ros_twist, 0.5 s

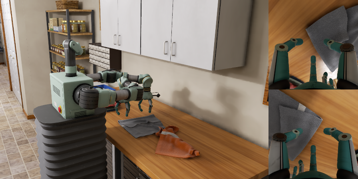R 458 140 69, -1 -7 -100, 10 99 -7, 67, tips 0 -42 147, 36 21 147, -36 21 147. L 650 119 66, -1 -7 -100, -10 -99 7, 66, tips 0 41 146, 35 -20 147, -36 -21 146. Base. Camera -420 -1400 765, 51 81 -28, 85 -53 1

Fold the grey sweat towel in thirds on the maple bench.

right_twist: {linear: {x: -0.004, y: -0.003, z: -0.044}, angular: {x: 0.02, y: -0.01, z: 0.02}}
right_gripper: {position: 0.067}
right_thumb: {thumb_x: 0.000, thumb_y: 0.000, thumb_z: 0.000}
right_index: {index_x: 0.000, index_y: 0.000, index_z: 0.000}
right_middle: {middle_x: 0.000, middle_y: 0.000, middle_z: 0.000}
left_twist: {linear: {x: -0.001, y: -0.003, z: -0.041}, angular: {x: 0.02, y: -0.01, z: -0.05}}
left_gripper: {position: 0.066}
left_thumb: {thumb_x: 0.000, thumb_y: 0.000, thumb_z: 0.000}
left_index: {index_x: 0.000, index_y: 0.000, index_z: 0.000}
left_middle: {middle_x: 0.000, middle_y: 0.000, middle_z: 0.000}
cmd_vel: {linear: {x: 0.000, y: 0.000}, angular: {z: 0.000}}
